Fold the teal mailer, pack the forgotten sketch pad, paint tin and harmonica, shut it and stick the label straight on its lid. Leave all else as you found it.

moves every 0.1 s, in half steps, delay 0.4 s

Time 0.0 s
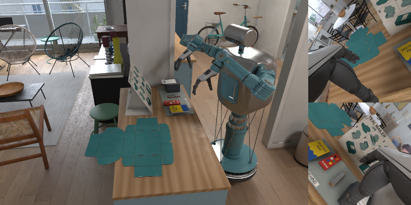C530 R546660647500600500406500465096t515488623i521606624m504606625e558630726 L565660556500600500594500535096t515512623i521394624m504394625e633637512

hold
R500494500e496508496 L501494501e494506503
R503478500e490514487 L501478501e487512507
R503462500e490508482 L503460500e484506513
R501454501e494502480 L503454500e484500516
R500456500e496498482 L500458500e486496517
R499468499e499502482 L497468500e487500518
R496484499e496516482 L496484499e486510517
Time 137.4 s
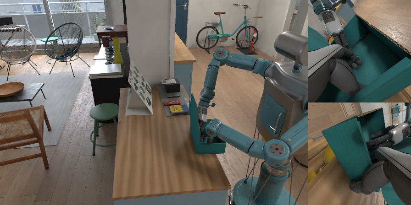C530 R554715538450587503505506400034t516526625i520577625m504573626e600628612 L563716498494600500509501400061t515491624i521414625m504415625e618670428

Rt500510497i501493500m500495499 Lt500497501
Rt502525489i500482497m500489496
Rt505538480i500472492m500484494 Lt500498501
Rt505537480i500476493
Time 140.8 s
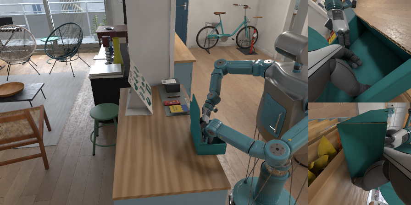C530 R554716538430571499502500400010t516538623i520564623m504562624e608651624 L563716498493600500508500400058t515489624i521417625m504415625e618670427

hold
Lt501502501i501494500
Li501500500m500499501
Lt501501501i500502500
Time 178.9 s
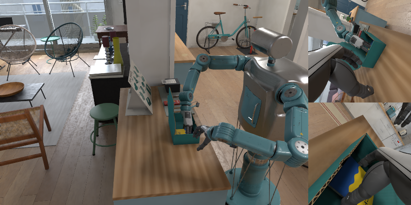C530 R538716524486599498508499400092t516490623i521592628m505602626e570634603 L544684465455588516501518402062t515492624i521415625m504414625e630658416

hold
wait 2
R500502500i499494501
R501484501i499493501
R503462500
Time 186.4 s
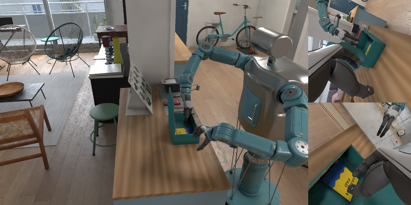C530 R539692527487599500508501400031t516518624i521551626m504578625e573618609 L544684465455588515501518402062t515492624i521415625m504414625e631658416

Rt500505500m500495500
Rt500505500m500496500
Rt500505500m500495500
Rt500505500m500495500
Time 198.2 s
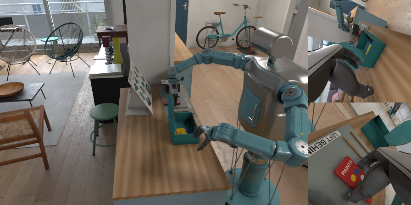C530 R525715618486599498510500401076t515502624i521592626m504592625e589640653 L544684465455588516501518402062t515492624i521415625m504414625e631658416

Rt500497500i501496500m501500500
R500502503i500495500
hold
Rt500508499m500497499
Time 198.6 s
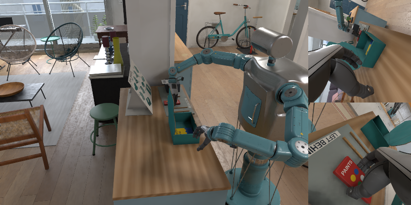C530 R525715618486599498510500401054t515513625i521583626m504581625e589640653 L544684465455588516501518402062t515492624i521415625m504414625e631658416

Rt502526496i500486498m500491499
Rt503540489i500475494m500486497
Rt503536491
Rt502531493i499479496m500486497
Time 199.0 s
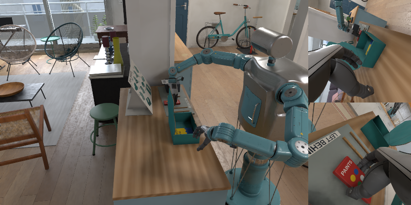C530 R525715618486599498510500401055t515510625i521580626m505581625e589640653 L544684465455588516501518402062t515492624i521415625m504414625e631658416

Rt501525495i499483497m500489498
Rt501518497i500488499m500492499
R500498500t500512498i500493499m500494499
R500492500t500508499i500495499m500495499
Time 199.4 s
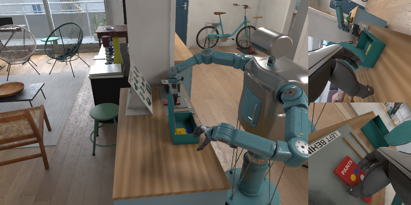C530 R525715618486599498510500401049t515515624i521579625m505579625e589640653 L544684465455588516501518402062t515492624i521415625m504414625e631658416

R500486500t500506499i500496499m500496499
R500482500i500496500
R499480499t500511499i500494500m500495499
R499478499t501516498i500491499m500493499
R500476500t501518498i500490499
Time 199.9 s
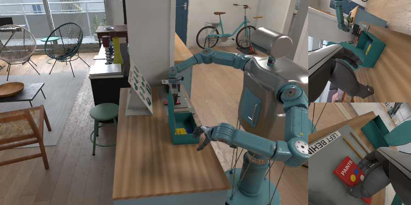C530 R525714618486599499511500401051t515513624i521579625m505579625e590639654 L544684465455588516501518402062t515492624i521415625m504414625e631658416

R500474500t501517498
R500484500t501516498i500491499
R500494500t501514499i500492499
Rt501513499m500494499
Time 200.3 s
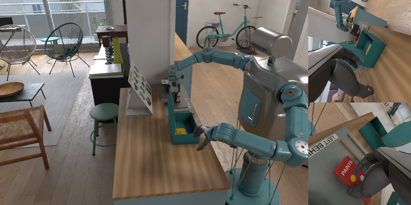C530 R525710618486599499511500401050t515513624i521578625m505579625e590637655 L544684465455588516501518402062t515492624i521415625m504414625e631658416

Rt500512499i500493499
R500494500
R500462500t500512499i499494500m500495499
R501430496
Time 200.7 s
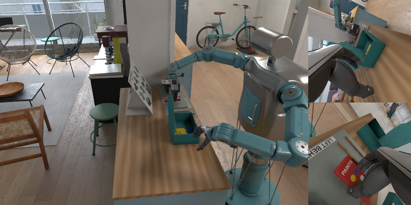C530 R525707618486599499510500401050t515513624i521579625m505579625e591636655 L544684465455588516501518402062t515492624i521415625m504414625e631658416

R507426484i500494499e510458507
R516440467500502500500e514460508
R530464436e511474508
R542486410500504500500
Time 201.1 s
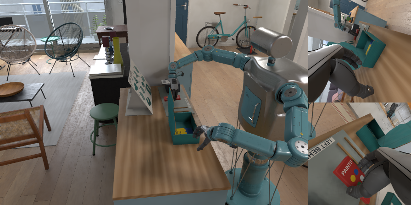C530 R525701618486599499511500401050t515513625i521579626m505579625e592633656 L544684465455588516501518402062t515492624i521415625m504414625e631658416

R544498394500504500500
R540500387500504500500t500513499i500493500m500494499
R527502383
R513502383
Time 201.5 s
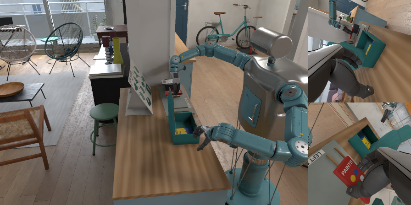C530 R530691608486599499509500400050t515513625i521579625m505579625e594626658 L544684465455588516501518402062t515492624i521415625m504414625e630658416

R504502380
R501504380e451480422
R500504378t500511499i499495499m500495499e456482414
R500502378t500510499e458488407
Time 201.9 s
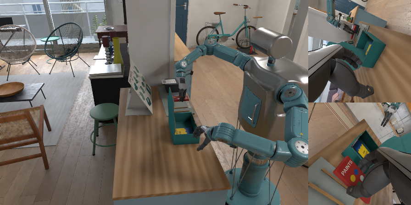C530 R537691583486599500507501400050t515513625i521579626m505579625e588622650 L544684465455588515501518402062t515492624i521415625m504414625e631658416

R499502380e465492405
R499502380t500511499
R499502380t500512499i500494500
R500500387i500493499
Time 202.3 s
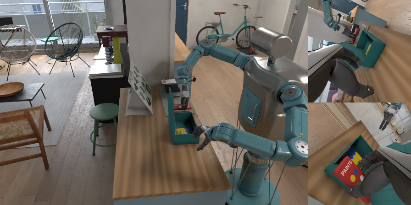C530 R537692556486599500507501400051t515513625i521579626m505579625e578618631 L544684465455588515501518402062t515492624i521415625m504414625e631658416

R501500431
R500500477
R499500501
hold
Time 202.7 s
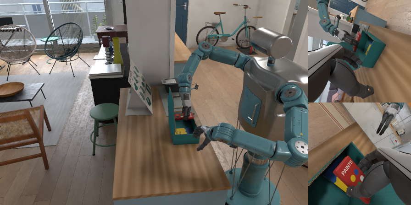C530 R537692530487599500507501400051t515513625i520579626m505579625e572619609 L544684465455588515501518402062t515492624i521415625m504414625e630658416

R500504500
R496530501
R492558503
R493572501
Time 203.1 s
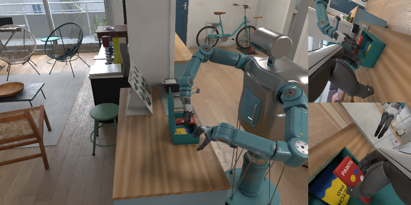C530 R537692524486599500507501400050t515513625i521578625m505579625e572619606 L544684465455588515501518402062t515492624i521415625m504414625e630658416

R497568500499498501500
R500554500
R501538501500500500500
R501528501
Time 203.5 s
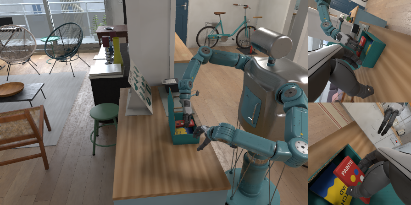C530 R536701525486599500507501400050t515513625i521578625m505579625e571626605 L544684465455588516501518402062t515492624i521415625m504414625e631658416

R500520500
R500510500
R500502500
hold
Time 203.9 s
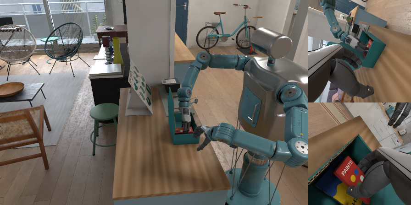C530 R536712525486599499507500400050t515513625i521578625m505579625e570632604 L544684465455588516501518402062t515492624i521415625m504414625e631658416

hold
Rt500506500i500497500m500497500
R500500500t501500500i500499500m500499500
Rt500499500i500501500m500501500
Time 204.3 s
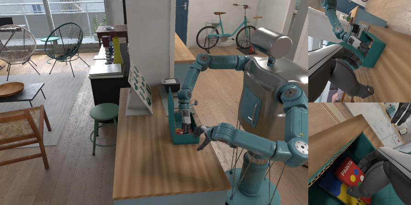C530 R536714525486599499507500400052t515512625i521579625m504579626e570633604 L544684465455588516501518402062t515492624i521415625m504414625e631658416

Rt500499500i500502500m500502500
Rt500498500i500503500m500503500
Rt500498500i500503500m500503500
Rt500496500i500504500m500505500
Rt500498500
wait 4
